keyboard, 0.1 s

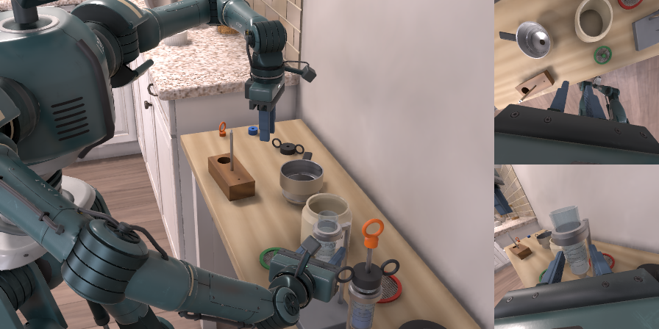R 140 684 861, 48 14 87, 88 0 -48, 46. L 42 590 1148, 1 100 -1, -30 -1 -96, 30. Base. Camera 847, 0 51 86, 100 0 0

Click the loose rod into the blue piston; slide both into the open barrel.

L> a9 f1 w21 q3
